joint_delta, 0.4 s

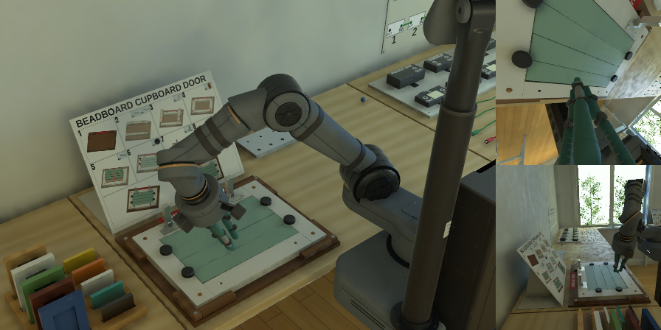R joints -5 -61 37 89 -39 91 -21, 391 262 872, 2 -42 -90, 90 -38 20, 18. Torso joints 665. Base. Camera -550 945 1906, 64 -50 -58, -62 -79 0

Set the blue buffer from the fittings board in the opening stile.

R391568582391511605612496 B500500500
